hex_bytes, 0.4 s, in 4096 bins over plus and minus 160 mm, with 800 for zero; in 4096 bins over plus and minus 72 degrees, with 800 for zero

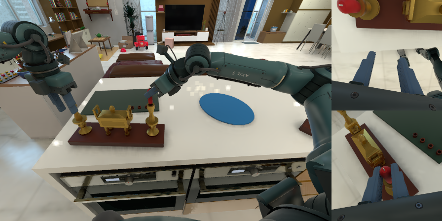R -58 244 413, -66 67 33, 44 0 90, 16. L -324 261 343, 0 100 0, 97 0 -23, 38. Base. Head -22 38. Camera 485, 0 62 79, 100 0 0

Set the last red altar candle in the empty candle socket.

7BB7F783B8047FD804EBD800800800800800800A6C800800800800800
